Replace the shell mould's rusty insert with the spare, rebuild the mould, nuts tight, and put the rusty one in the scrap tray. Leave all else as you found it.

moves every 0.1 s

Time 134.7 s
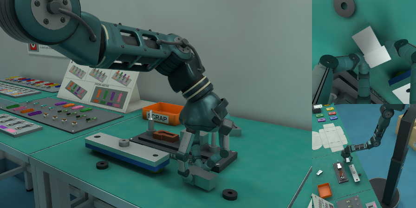C515 R526574388499600499403499526020t500494649i537522652m495503650e463497350

hold
R500500501
hold
hold
hold
R500501500t500496499i486492496m512493490
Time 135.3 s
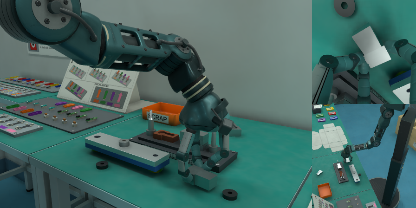C515 R526574388499600499403499526020t500494649i537522652m495503650e464497351

Rt500484503i523513498m486508502
Ri525514499m486508503
Ri526515497m484509503
Ri506503499m487508502
Ri492495501m496502501
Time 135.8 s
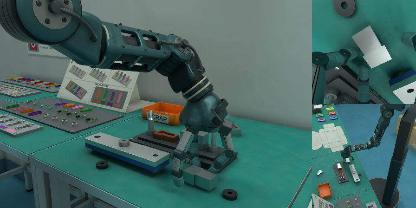C515 R526574388499600499403499526061t500479652i562536651m480512652e464497351

Ri487493502m501500501
Rm503498500
Ri495497501
hold
hold
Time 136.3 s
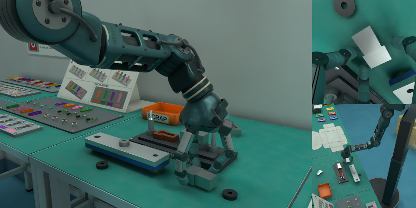C515 R526574388499600499403499526050t500478652i549528653m480511653e464497351

R500489500
R499477502
R495472513500499500500
R491472525500498500500
R488474535500497500500
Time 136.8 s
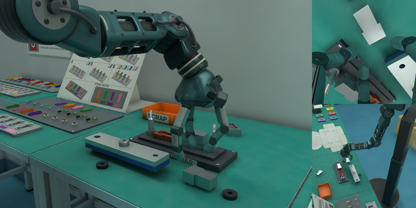C515 R524562395500600499403500524050t500478652i549528653m481511652e463497351

R486477541500497500500
R485483544500497500500
R485489545501497500500
R484497546501497500500
R484505546500496500500
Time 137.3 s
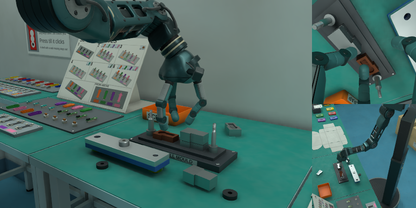C515 R516556419500600499402500518050t500478652i549528653m481511652e466493364

R485511544500496500500
R486515541501497500500
R489517532501498500500
R493517521
R497511509
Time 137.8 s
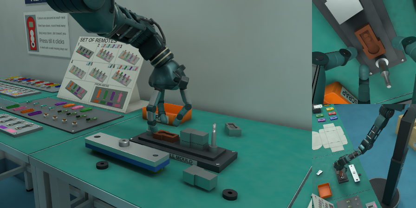C515 R510565437501600499401501514050t500478652i549528653m481511652e468485381

R499504502
hold
hold
hold
R501507500500499500500
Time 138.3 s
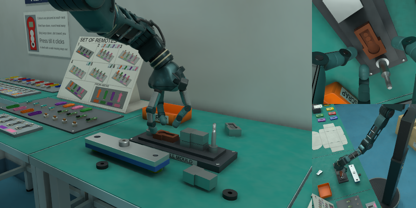C515 R510565437501600500401501514050t500478652i549528653m481511652e469485382

R501513501
R501513501
R500510500
R500506500
hold
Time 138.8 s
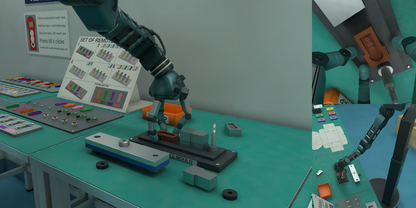C515 R511571437500600500401500513050t500478652i549528653m481511652e470482386

hold
hold
R500500499500500501500t500504500i496498499m504497500
hold
R500500500t500504500i496498500m504497500
Rt500504500i495497500m505497500
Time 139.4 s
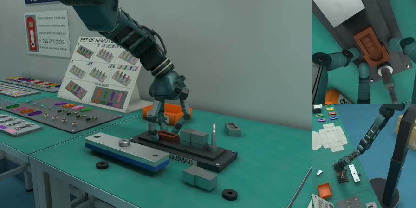C515 R511571437500600500401500513041t500483652i545526652m485509653e470482386

Rt500504500
Rt500504500i496497500m505497500
Rt500504500i496498500m505497500
Rt500504500i496498500m505497500
Rt500505500i496498500m505497500
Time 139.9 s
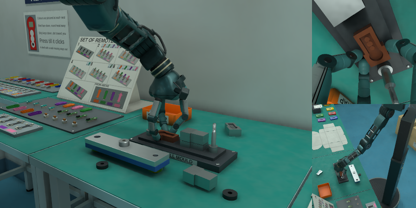C515 R511570437500600500401500513028t500489652i540523652m491505653e470482386

Rt500505500i500500501m505497499
Rt500505500i501500500
Rt500507497i489494498m510494494
Rt500518487i472484490m525486480
Rt500527479i460477481m535480466
R500499500i460477481
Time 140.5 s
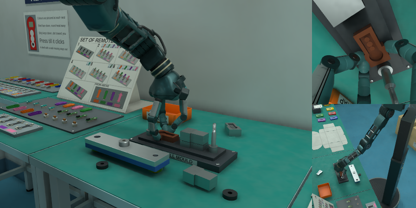C515 R511571437500600500401500513021t500494651i538522652m495503652e470482386

R500495500t500527481i460477481m535480466
R500491500t500527480i459476480m535480465
R500488500t500530476i455474475m538478459
R500486500t500533472i451472470m541476452
R499487500t500534470i449471467m542476449
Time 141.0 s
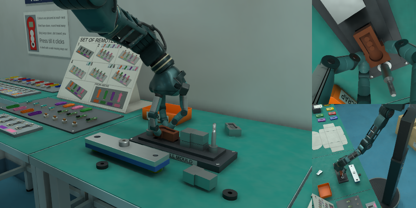C515 R511567437500600500401500513020t500495650i537522652m495503651e469484383

R499491499
R500494500t500534471
R501497500
hold
hold
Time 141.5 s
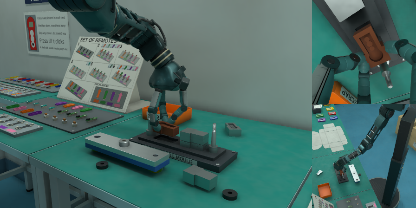C515 R511565437500600500401500513019t500495650i537522652m495503651e469485382

R500486500
R500471502500499500500
R499461507500495500500
R498457514500491500500
R497460525499485499500
